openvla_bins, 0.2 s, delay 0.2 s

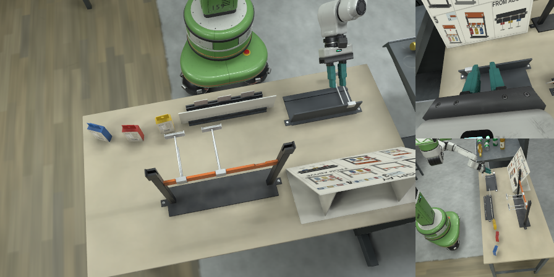R 439 -187 1066, 17 95 25, -98 18 -3, 24. Base. Camera 1842, -5 -38 -92

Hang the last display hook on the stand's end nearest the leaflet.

143 134 143 128 128 128 65 128 128 128
